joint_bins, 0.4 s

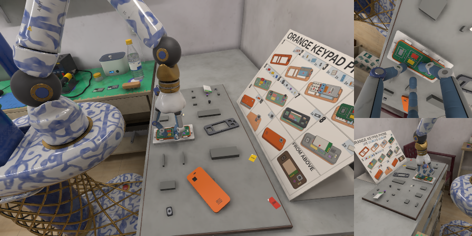R joints -32 31 -46 125 21 39 -18, 397 -81 48, -11 -14 -98, 98 -17 -9, 30, tips 0 -23 147, 19 11 146, -20 12 146. Torso joints 456. Base. Camera 373 -513 453, 8 77 -63, 97 -21 -12

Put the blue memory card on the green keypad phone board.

128 129 129 127 128 129 128 57 128 128 128 129 128 128 128 128 128 128 128 128 128
